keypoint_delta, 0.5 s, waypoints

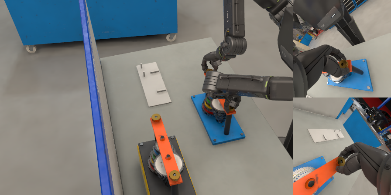R 202 874 1039, -1 100 0, -63 0 78, 25, tips 10 20 104, 20 58 106, 4 57 105, -8 36 47, -18 35 43. L 249 873 820, 0 100 0, -76 0 -65, 24, tips 14 -21 104, 21 -56 106, 6 -58 105, -8 -35 47, -18 -35 43. Base. Camera 1047, -6 70 72, 100 8 0

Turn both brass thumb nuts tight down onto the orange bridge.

R499500498532500535472500465t501493500i500506500m500506500r500499503l500500500 L500500498540500472460500528t500506500i499491499m500493499r500501503l500500502 B501500500
